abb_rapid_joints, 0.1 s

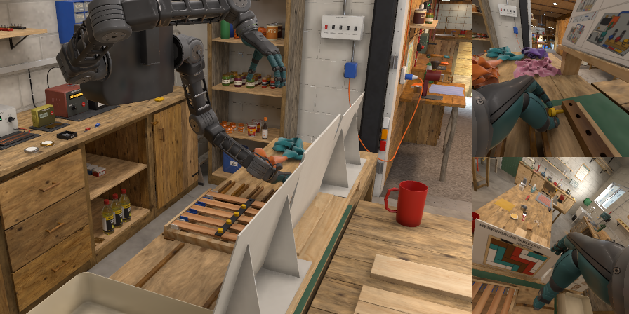R joints 121 17 -100 84 -95 77 -111, 592 9 590, 0 0 -100, 100 0 0, 96, tips 15 -12 123, 21 106 124, 4 106 125, -13 107 122. L joints -6 17 -11 84 -41 -71 144, 467 440 34, 58 22 -78, 27 -96 -8, 12, tips 16 -28 124, 15 -67 125, 6 -43 74, -10 -40 66. Torso joints 604. Base. Camera 1385 -1105 866, -59 73 -35, 77 63 2
T_ROB_R: MoveAbsJ [120.9,16.8,-100.4,84.3,-94.7,77.4,-111.5], vmax, fine, tool0;
T_ROB_R: g_MoveTo 96.0;
T_ROB_R: Set_thumb [15.0,-12.0,123.1];
T_ROB_R: Set_index [21.1,105.6,124.2];
T_ROB_R: Set_middle [4.0,106.3,125.3];
T_ROB_R: Set_ring [-12.5,106.7,121.6];
T_ROB_L: MoveAbsJ [-5.6,16.9,-10.8,84.3,-41.0,-71.5,143.6], vmax, fine, tool0;
T_ROB_L: g_MoveTo 12.5;
T_ROB_L: Set_thumb [15.9,-27.6,124.3];
T_ROB_L: Set_index [15.3,-66.6,125.2];
T_ROB_L: Set_middle [6.3,-43.5,74.4];
T_ROB_L: Set_ring [-9.9,-40.2,65.9];
Set_torso [603.6];
Set_base [0.0,0.0,0.0];

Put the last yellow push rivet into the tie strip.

T_ROB_L: MoveAbsJ [-5.5,16.8,-10.8,84.1,-41.1,-71.5,143.7], vmax, fine, tool0;
T_ROB_L: g_MoveTo 6.2;
T_ROB_L: Set_thumb [14.8,-32.6,124.3];
T_ROB_L: Set_index [15.3,-62.6,125.2];
T_ROB_L: Set_middle [6.2,-43.5,73.9];
T_ROB_L: Set_ring [-9.8,-40.2,66.0];
Set_base [0.1,-0.2,0.0];
